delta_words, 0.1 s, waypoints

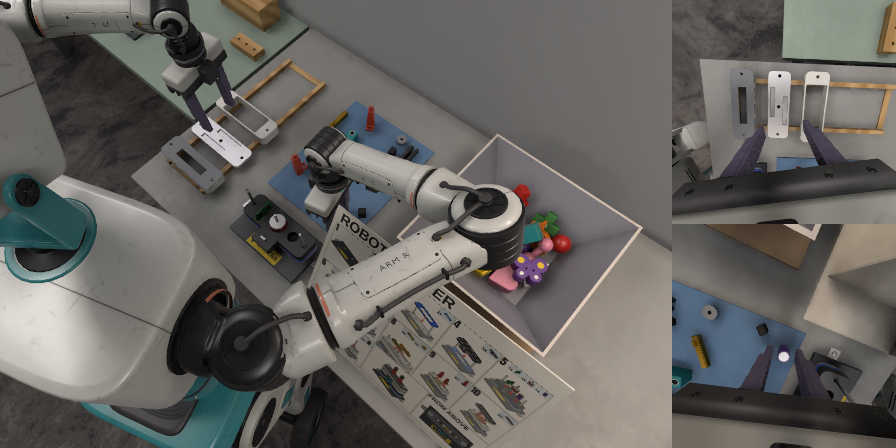R -54 864 418, 0 100 0, -49 0 -87, 40. L -317 768 643, 0 100 0, 53 0 85, 70. Base. Camera 900, -6 90 42, 100 7 0

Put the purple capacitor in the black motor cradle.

R right 0 tipaway 0 close 40 L right 0 B500500500
